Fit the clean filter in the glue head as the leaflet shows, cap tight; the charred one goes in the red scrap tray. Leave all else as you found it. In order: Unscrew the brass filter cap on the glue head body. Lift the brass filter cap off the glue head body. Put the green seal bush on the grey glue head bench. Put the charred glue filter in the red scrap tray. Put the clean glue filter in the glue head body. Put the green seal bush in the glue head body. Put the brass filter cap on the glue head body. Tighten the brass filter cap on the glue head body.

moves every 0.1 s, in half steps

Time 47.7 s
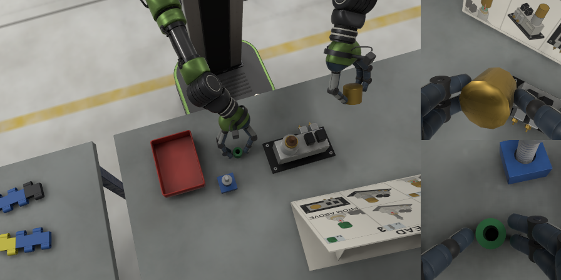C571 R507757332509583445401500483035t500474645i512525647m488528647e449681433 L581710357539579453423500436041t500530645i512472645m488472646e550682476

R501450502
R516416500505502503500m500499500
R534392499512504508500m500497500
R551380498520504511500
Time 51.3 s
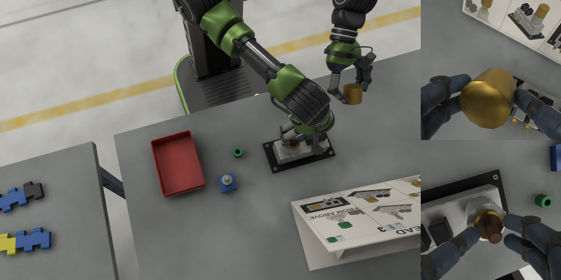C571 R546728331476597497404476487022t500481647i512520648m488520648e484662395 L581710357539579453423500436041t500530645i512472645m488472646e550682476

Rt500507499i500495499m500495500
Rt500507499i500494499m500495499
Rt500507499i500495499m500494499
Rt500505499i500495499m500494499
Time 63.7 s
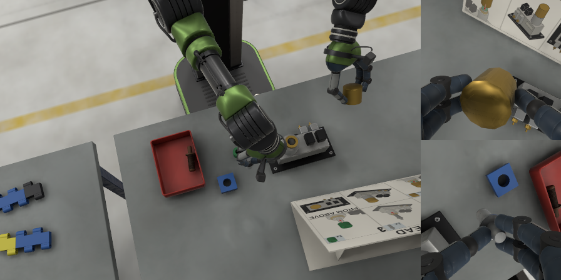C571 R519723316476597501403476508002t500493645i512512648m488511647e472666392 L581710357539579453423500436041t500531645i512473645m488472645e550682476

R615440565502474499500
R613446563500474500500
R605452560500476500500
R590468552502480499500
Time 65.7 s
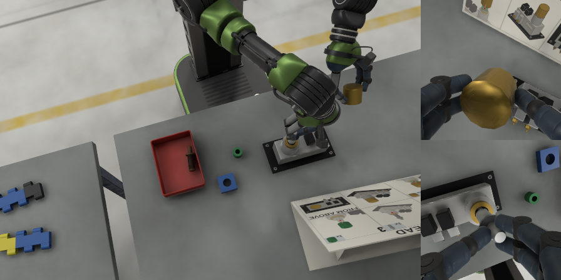C571 R546716331477597497404476487002t500493645i512512648m488511647e484662395 L581710357539579453423500436041t500531645i512473645m488472645e550682476

R497514500
hold
hold
hold
R497514503
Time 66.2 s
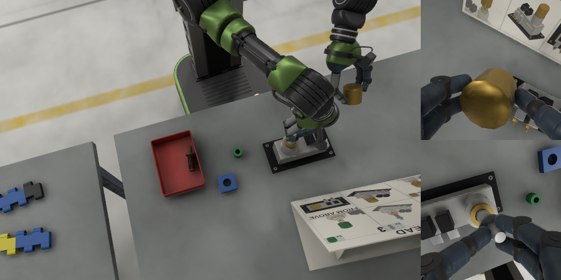C571 R546717330477597497404476487002t500493645i512512648m488511647e484662395 L581710357539579453423500436041t500531645i512473645m488472645e550682476

R497530503
R497546503
R498550501
R497548503
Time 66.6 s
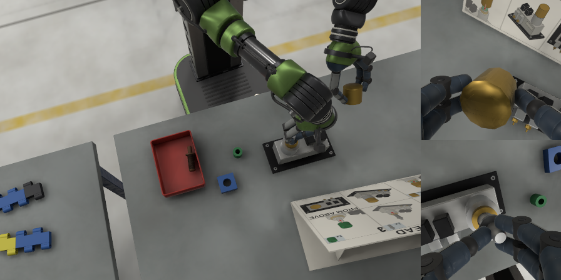C571 R546723331477597497404477487002t500492645i512512648m488511647e484662395 L581710357539579453423500436041t500531645i512473645m488472645e550682476

R496542501i500496498m500495498
R496526501i500495498
hold
Ri500493497
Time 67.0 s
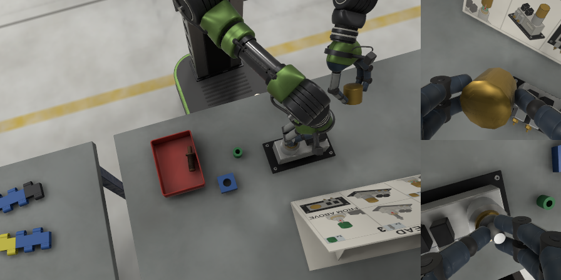C571 R546728331477597497404477487002t500492645i512512647m488511646e484662395 L581710357539579453423500436041t500531645i512473645m488472645e550682476

hold
Rm500497499
hold
R493502498t500504499i500499500m500498500
Rt500499500i500500501m500499500
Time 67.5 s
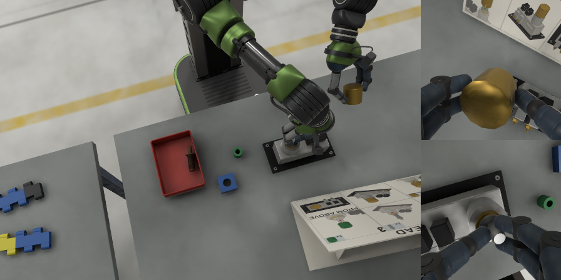C571 R546728331477597497404477487002t500492645i512512647m488511647e484662395 L581710357539579453423500436041t500531645i512473645m488472645e550682476

Rt500498500i500501500m500501500
Rt500497500i500502500m500503500
Rt500497500i500504499m500505500
Rt500491500i500508499m500509500 Lt500465486m500526491
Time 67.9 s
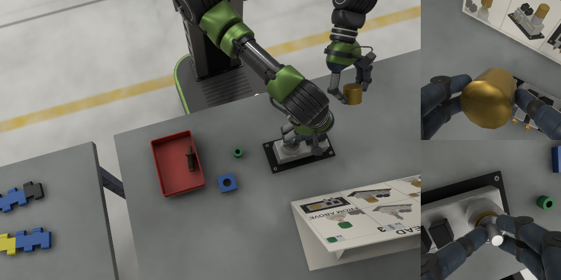C571 R546728331477597497404477487009t500488645i512514647m488514647e484662395 L581710357539579453423500436041t500531645i512473645m488472645e550682476

Rt500480500i500515499m500518499
Rt500474500i500516500m500516500
Rt500481500i500511500
Rt500494500
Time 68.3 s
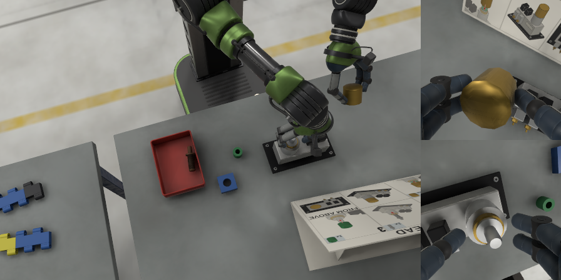C571 R545729330477597497404477487049t500464645i512530647m488530646e484662395 L581710356539579453423500436041t500531645i512473645m488472645e550682476

Rt500502501m500501500
hold
R497484503
R497462503t500501500
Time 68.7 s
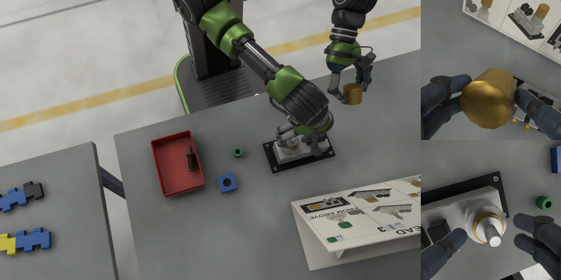C571 R545728331477597497404476487046t500467646i512531647m488531646e484662395 L581710357539579453423500436041t500531645i512473645m488472645e550682476

R486438505495500497500
R463424509485498492500
R437426515475496487500
R416440523469494482500
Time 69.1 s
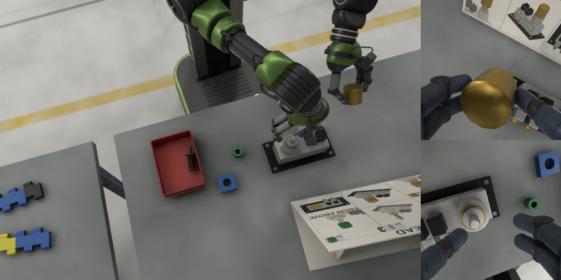C571 R541718331480598490403479487046t500468646i512531647m488531646e479667400 L581710357539579453423500436041t500531645i512473645m488472645e550682476

R406468526466494482500
R403504526464494481500
R403540523464494481500
R409570521464494481500
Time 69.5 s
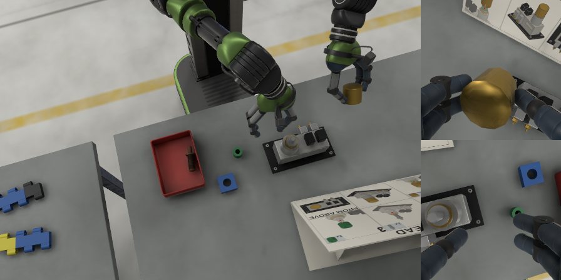C571 R525718334494595469401489487046t500468646i512531647m488531646e463677416 L581710357539579453423500436041t500531645i512473645m488472645e550682476

R416590520467496484500
R422600520468496485500
R428606521471496485500
R432608519473496487500
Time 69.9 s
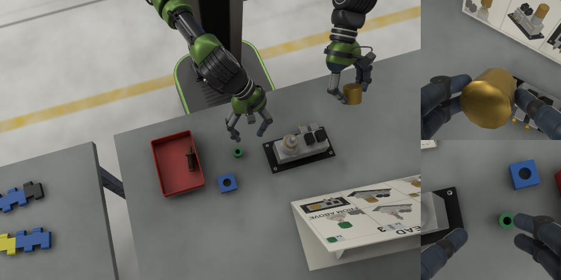C571 R513734336503589454401496485046t500468646i512531647m488531646e450681432 L581710357539579453423500436041t500531645i512473645m488472645e550682476

R442600516477496488500
R452582512481498490500
R465558509486500493500
hold
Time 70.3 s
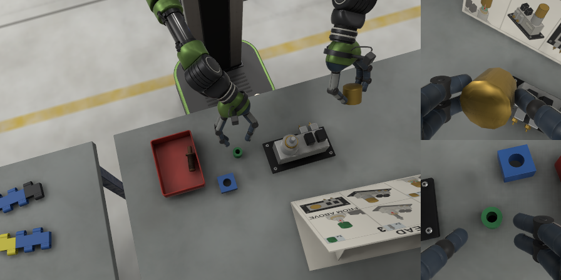C571 R506746338508583446401500485046t500468646i512531647m488531646e445682440 L581710357539579453423500436041t500531645i512473645m488472645e550682476

R490514504496500498500
hold
hold
hold
R503512495
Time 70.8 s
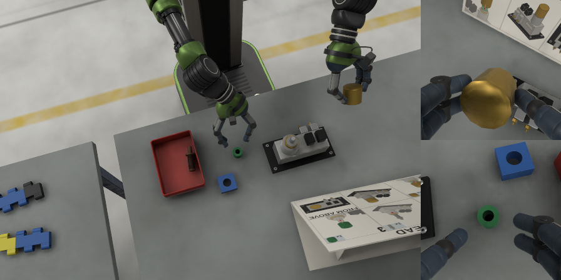C571 R506748338509583445401500484046t500468646i512531647m488531646e445682441 L581710357539579453423500436041t500531645i512473645m488472645e550682476

R505524485
R509536476
R508542472
R507540475
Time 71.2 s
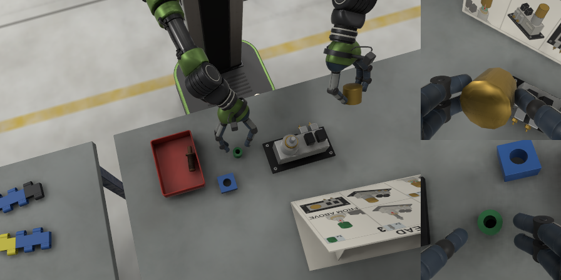C571 R507753335509583445401500484046t500468646i512531647m488531646e447682437 L581710357539579453423500436041t500531645i512473645m488472645e550682476

R504532480
R504520489
hold
hold
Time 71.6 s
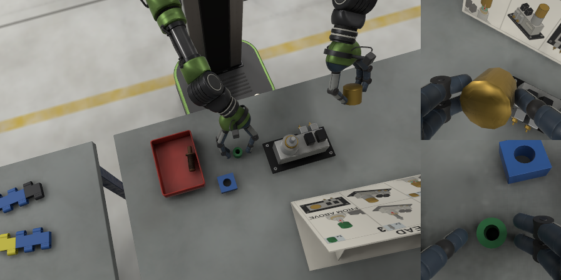C571 R508757332508583445401500485046t500468646i512531647m488531646e449681433 L581710357539579453423500436041t500531645i512473645m488472645e550682476

hold
R498500501
hold
Rt500509500i500491500m500492500
Rt500512500i500488500m500489500
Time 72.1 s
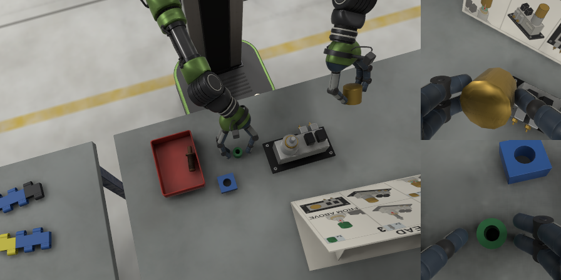C571 R508757332508583445401500484043t500469646i512529647m488530646e449681433 L581710357539579453423500436041t500531645i512473645m488472645e550682476

Rt500512500i500488500m500489500
Rt500506500i500495500m500489500
Rt500505500i500495500m500496500
Rt500500499i500499500m500496501
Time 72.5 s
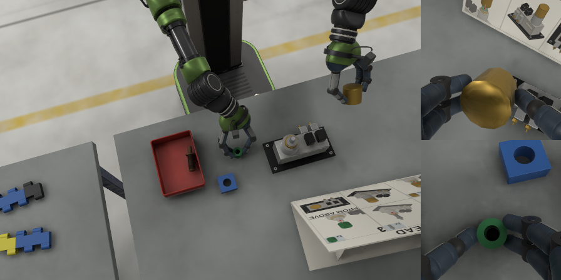C571 R507757332508583445401500484023t500479646i512520647m488519647e449681433 L581710357539579453423500436041t500531645i512473645m488472645e550682476

Rt500507498i500495498m500497499
Rt500513495i500490496m500492497
Rt500518493i500487495m500488495
Rt500516494
